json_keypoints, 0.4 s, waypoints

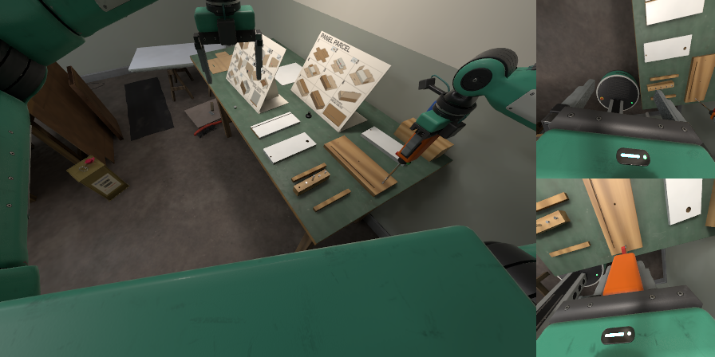R 423 -490 200, -1 -1 -100, 25 -97 1, 42. L 590 -1 363, 0 0 -100, 0 -100 0, 110. Base. Head -9 55. Camera 126 -14 581, 56 -9 -83, -15 -99 0
{"right": {"points": [424.2, -488.8, 319.6, 415.5, -459.9, 199.4, 430.9, -519.8, 199.8]}, "left": {"points": [590.0, -1.8, 482.7, 589.7, -66.5, 362.5, 589.6, 63.5, 362.8]}, "base": [0.0, 0.0, 0.000], "head": [-0.155, 0.967]}

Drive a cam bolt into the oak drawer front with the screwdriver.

{"right": {"points": [423.9, -488.6, 320.2, 416.3, -464.3, 200.1, 429.3, -514.9, 200.4]}, "left": {"points": [589.7, -1.4, 482.8, 589.5, -66.2, 362.7, 589.4, 63.8, 363.0]}, "base": [0.0, -0.1, 0.000]}
